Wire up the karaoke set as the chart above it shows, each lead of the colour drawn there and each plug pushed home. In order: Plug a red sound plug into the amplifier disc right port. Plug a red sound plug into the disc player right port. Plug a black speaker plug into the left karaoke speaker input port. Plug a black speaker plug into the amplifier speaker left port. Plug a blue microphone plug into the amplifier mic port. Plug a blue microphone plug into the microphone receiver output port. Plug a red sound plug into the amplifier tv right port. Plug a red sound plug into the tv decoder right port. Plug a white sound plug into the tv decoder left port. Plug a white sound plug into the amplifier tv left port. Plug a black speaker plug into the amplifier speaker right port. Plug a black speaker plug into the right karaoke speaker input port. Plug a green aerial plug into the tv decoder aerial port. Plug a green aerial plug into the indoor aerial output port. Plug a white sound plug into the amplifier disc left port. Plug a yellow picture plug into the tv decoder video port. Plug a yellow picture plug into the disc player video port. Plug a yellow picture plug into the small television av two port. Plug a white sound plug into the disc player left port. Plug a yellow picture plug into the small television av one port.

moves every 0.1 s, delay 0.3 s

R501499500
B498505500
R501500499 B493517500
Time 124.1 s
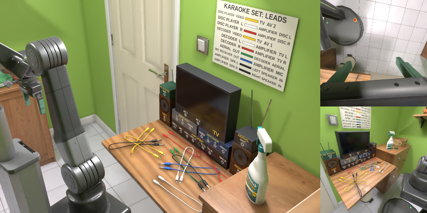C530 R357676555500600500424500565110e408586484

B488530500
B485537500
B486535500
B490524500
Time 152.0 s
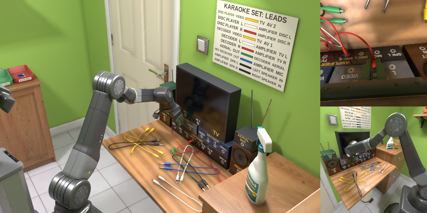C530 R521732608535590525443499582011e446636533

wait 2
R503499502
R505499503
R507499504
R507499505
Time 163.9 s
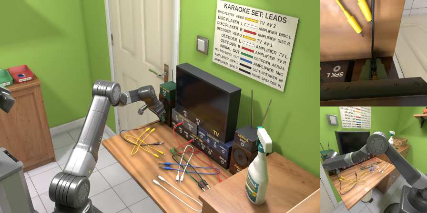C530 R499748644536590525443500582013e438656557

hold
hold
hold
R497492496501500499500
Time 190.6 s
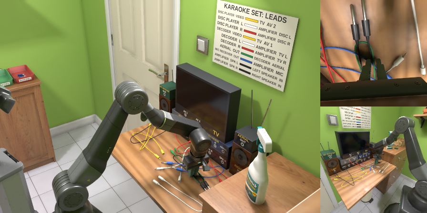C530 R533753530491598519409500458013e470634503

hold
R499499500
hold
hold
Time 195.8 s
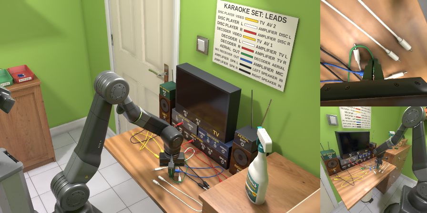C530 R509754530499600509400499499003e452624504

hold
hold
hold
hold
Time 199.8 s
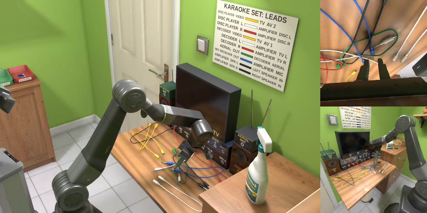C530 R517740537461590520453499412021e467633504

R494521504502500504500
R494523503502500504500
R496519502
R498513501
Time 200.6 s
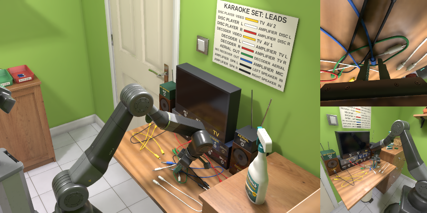C530 R515752539455587523453500412020e474639507

R499501500500500500490
R499501500500500500490
hold
R498500499500500499493
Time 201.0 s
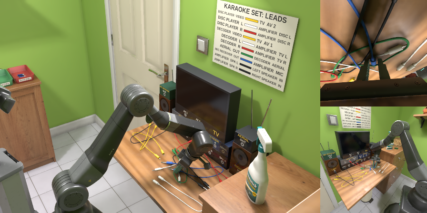C530 R515753539455586523453500411020e474639507

R498500499500500499493
R498500500500500500493
R499500500500500500494
R499500500499500500494
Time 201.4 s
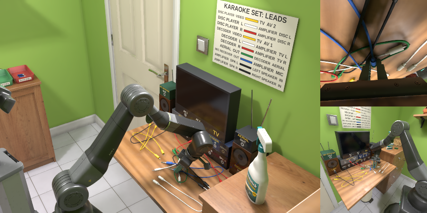C530 R515753539456586524453500411013e474639507

hold
hold
hold
hold
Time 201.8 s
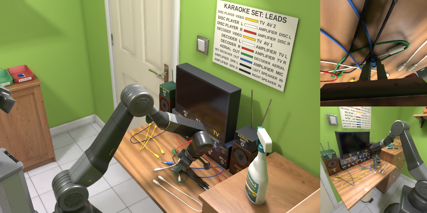C530 R515753539455586523453500412012e474639507

hold
hold
R505498496499500497500
R511496493497500493500
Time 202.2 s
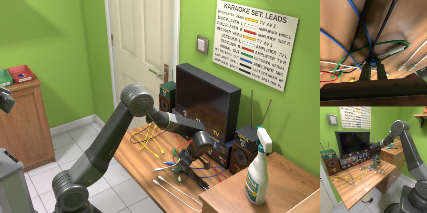C530 R515753539455586523453500412012e474639507

R515496491496500493500
R516495491497500494500
R515490492498502497500
R511484493500503499500
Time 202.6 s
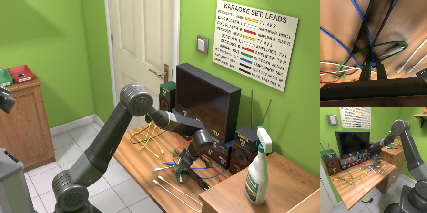C530 R520752537461590520453500411012e473638506

R506481496501504501500
R501481499502504503500
R499488501501503503500
hold
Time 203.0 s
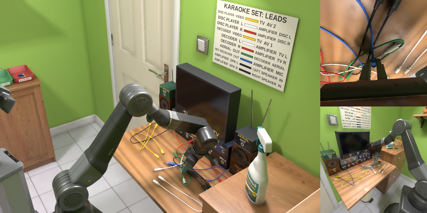C530 R525747534464591520451500413012e473638504

hold
hold
hold
R492503502502495502500
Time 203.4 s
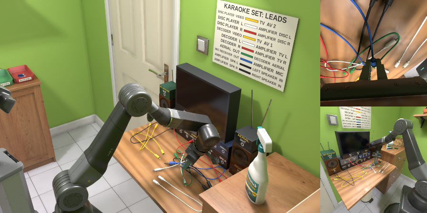C530 R525743534462590523447499415012e473636503

R485506504504490505500
R481509506504488507500
R479511507504487508500
R482512506503488508500
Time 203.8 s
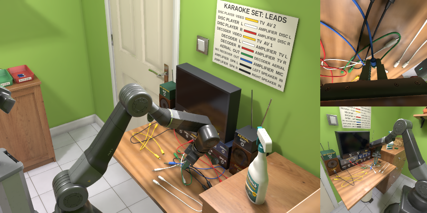C530 R522745535457588522454500411012e474638504

R486512504502491506500
R490511502501494504500
R492510501501496502510
R495506501500498501509
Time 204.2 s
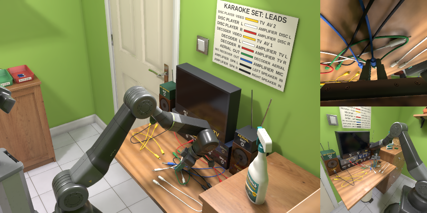C530 R515750538444581517470500405012e478643508

R498501501500499500500
hold
R499500500
R499500500500500500497
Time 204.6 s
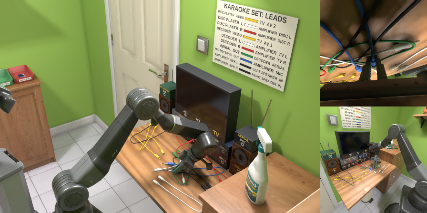C530 R513753538442580516474500404018e479645510

R499500499500500500490
hold
R499499500500500500507
hold
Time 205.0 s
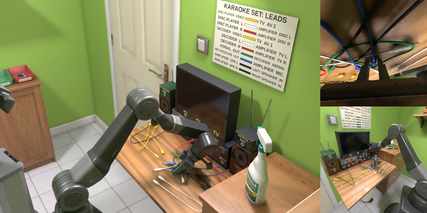C530 R513753538442580516474500403014e479645510

hold
hold
hold
R502496499500500499500
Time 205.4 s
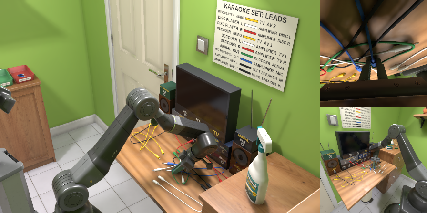C530 R513753538441579516474500403020e479645510

R505492498499500498500
R506490497499500497500
R506491498
R503495499500500499500
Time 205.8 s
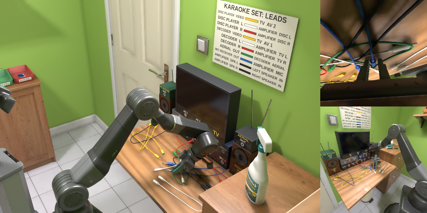C530 R514752538443580515474500403020e479644509

hold
R499499500
hold
R499499500500500499500
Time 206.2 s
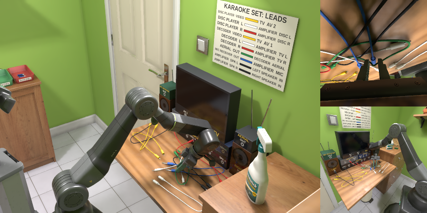C530 R516749537444582515474500403020e478643509

R500500499499500497500
R501500499499500495500
R502499500498500494500
R503499500498499494500
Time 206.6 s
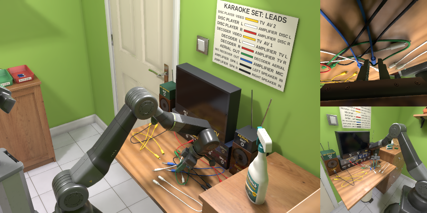C530 R516749537445582515474500403020e478643509

R503500499498499493500
R502500499498500493500
R501501499498500493500
R501502500499500493500
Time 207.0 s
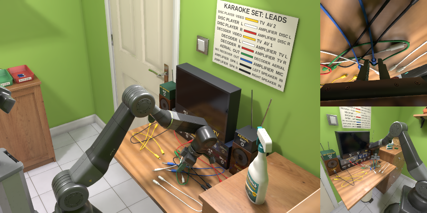C530 R518750537452587512475500403021e475641509

R499504500499500494500
R497505500498500494500
R494506501499500496497
R491505502500500499500
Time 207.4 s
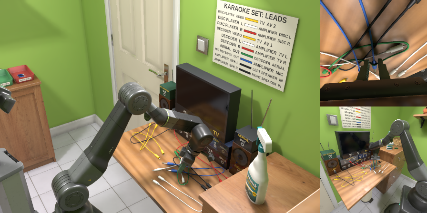C530 R519751537462592510475500403021e472638509

R491503502501500503500
R493501502501500505509
R495500501501500506500
R495499501502500506500
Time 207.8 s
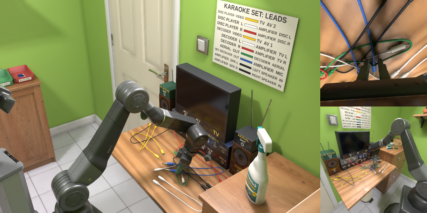C530 R516753537465593509475500403018e470637510

R495499500502500506500
R495499501502500506500
R496500501501500505500
R496499501501500504500
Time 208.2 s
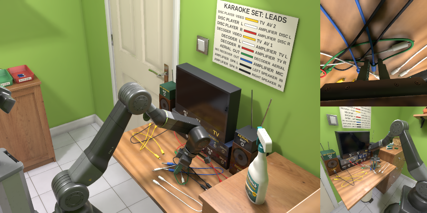C530 R514753538456589512475500403020e473639510

R497499500501500503500
hold
hold
hold
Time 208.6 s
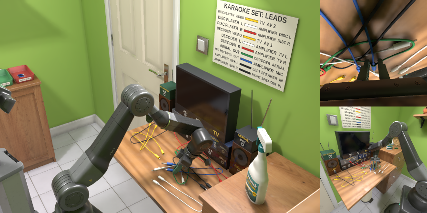C530 R513753538450586513475500403020e475641510

hold
R499493500499500497500
R499487500498500494497
R502485499497500489500
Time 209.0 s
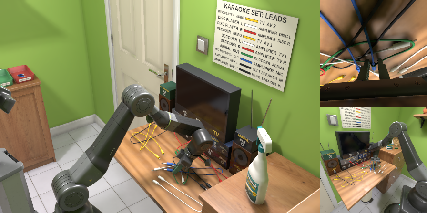C530 R513753538450585513475500403020e475641510

R506486498497500486495
R508488497497500486500
R507492498496500487500
R504495499497500492500
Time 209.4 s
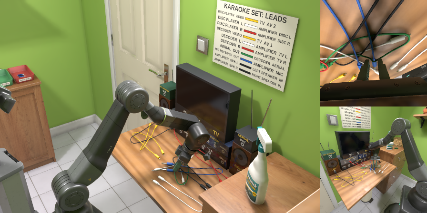C530 R514748538461591510475500403020e470636509

hold
hold
hold
hold
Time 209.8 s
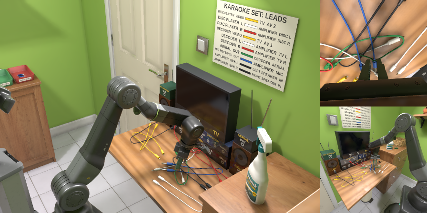C530 R517745537475597506475500403015e463631508

hold
R505502498499499494500
R510506496498498489497
R509510496497498489500
R508513497497499491500
R504514499499500494500
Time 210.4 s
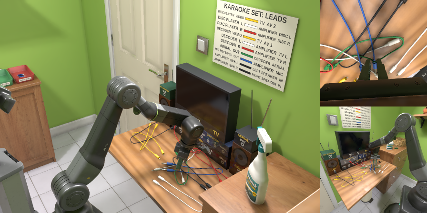C530 R518746537478597505475500403015e462631508

R500512499
R499506499
hold
R499499500
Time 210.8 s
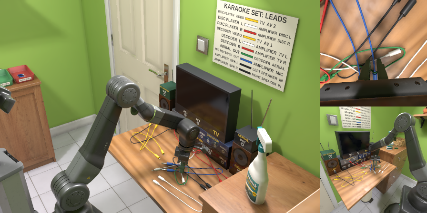C530 R521751536491600502477500403015e462631510

R499499500500500500488
hold
hold
hold
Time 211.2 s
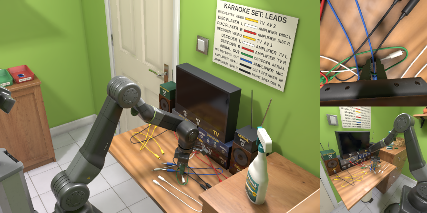C530 R521753536491600502477500403012e462632510

R504498498
R509497497
R511498497
R512498497
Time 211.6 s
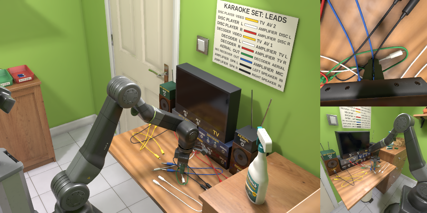C530 R522753536491600502477500403003e463632510

R512496497
R511494497
R511494497
R512495496
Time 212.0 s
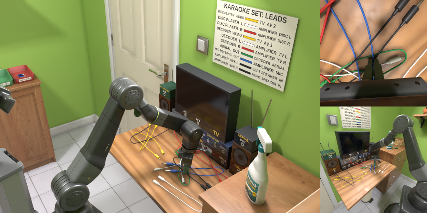C530 R526752535491600502477500403003e465633510

R513497496
R513499496
R512501497
R510502497
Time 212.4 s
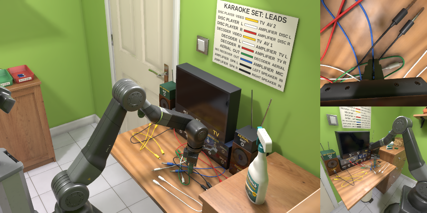C530 R532750533491600502477500403003e467635509

R506501498
hold
hold
hold
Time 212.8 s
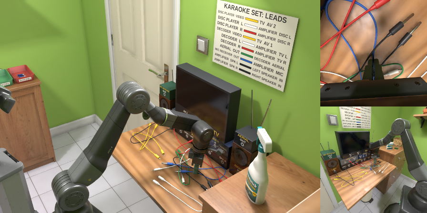C530 R537751532491600502477500403003e471637509

hold
hold
hold
hold
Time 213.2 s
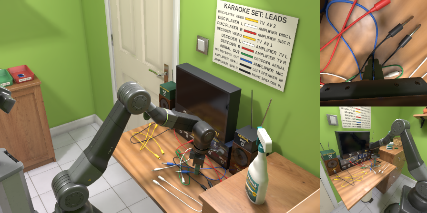C530 R538751532491600502477500403003e471638509

R504499499
R509499498
R513499496
R513497496
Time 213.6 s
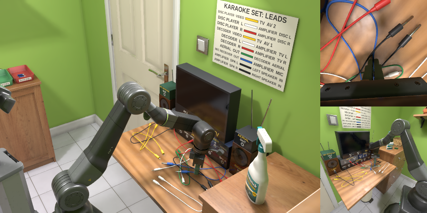C530 R538751532491600502477500403003e471638509

R510492497
R506487498
R502485499
R499486500
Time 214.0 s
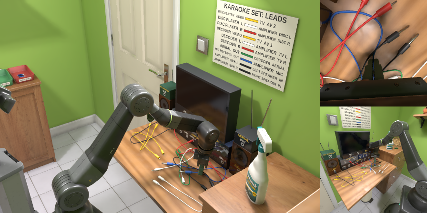C530 R543751531491600502477500403003e474640508

R498492500
hold
R499499500
hold
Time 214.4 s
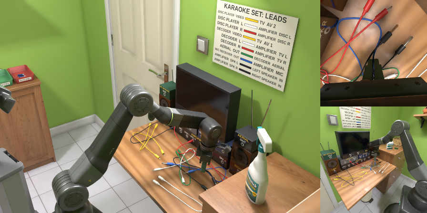C530 R545745530491600502477500403003e473638507

hold
hold
R495496502501501505500
R490492503503502511500
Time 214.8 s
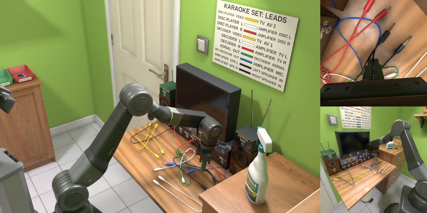C530 R545744530491600502477500403003e473638507

R482489505504503516500
R474489508505505517500
R467492511504506512500
R461496512502506506500
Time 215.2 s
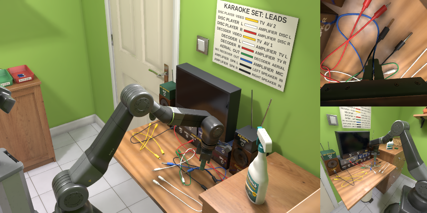C530 R542742531480598505475500403003e475640506

R458499513500505502500
R459500514500505501500
R459501513501506501500
R459501513501506501500
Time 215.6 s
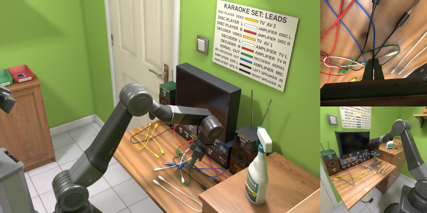C530 R529740536467594512467500405003e472637506

R461502512500506501500
R462505512500506500500
R463506512500506499500
R464507512499506499500
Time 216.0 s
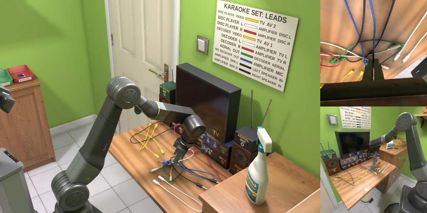C530 R511741542467593515459500409003e461630506

R466508511499506499500
R469510511498506497500
R476513508497505494500
R484516505495504492500
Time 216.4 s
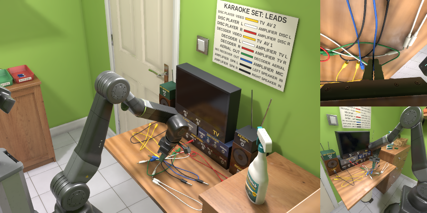C530 R493744548469594517450500413003e450624507

R492516503494503491500
R496513502495502492513
R498507501
R499501500499500498500
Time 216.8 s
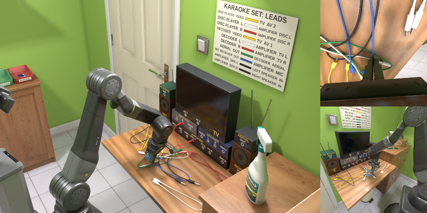C530 R485750551478596514444500417003e445623510

R500499499500500499500
hold
hold
hold
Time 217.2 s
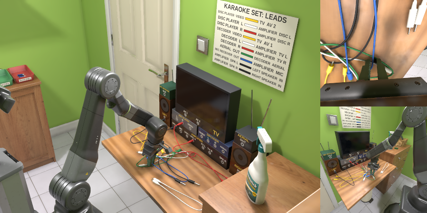C530 R484753551486598510443500418016e443624512

hold
hold
R500500499
hold
hold
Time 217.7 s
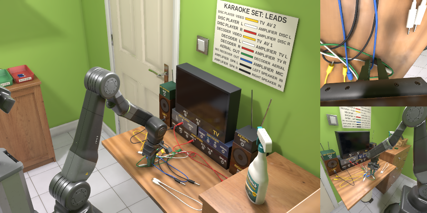C530 R484753551486598510443500418016e443624512

hold
R499492499
R497483500500500501503
R489475507505500508500
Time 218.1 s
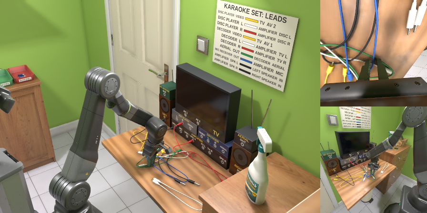C530 R484753551486598510443500418016e443624512

R481472513510500515505
R481478513511500515500
R485487511509500512500
R491494507505500507500
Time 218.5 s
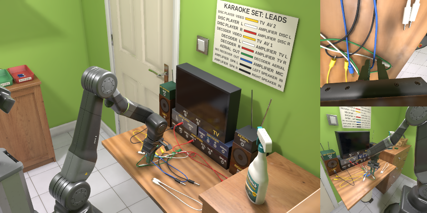C530 R482747553481597513443500418016e441622509

hold
hold
hold
hold
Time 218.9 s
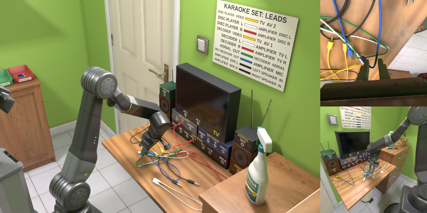C530 R476741557464590525443500418021e441621507

hold
hold
R499499499501500500479
hold
